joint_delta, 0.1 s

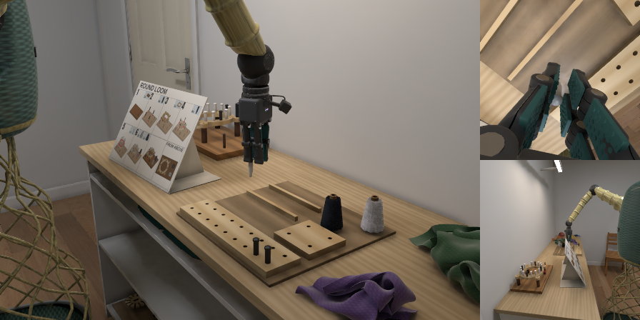R joints 134 38 4 105 -55 -36 73, 680 -461 164, 0 0 -100, -77 -63 0, 13. Torso joints 768. Base. Camera 238 -1443 521, 36 88 -33, 93 -38 -1

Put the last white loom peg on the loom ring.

R489457526508523510535494 B500500500
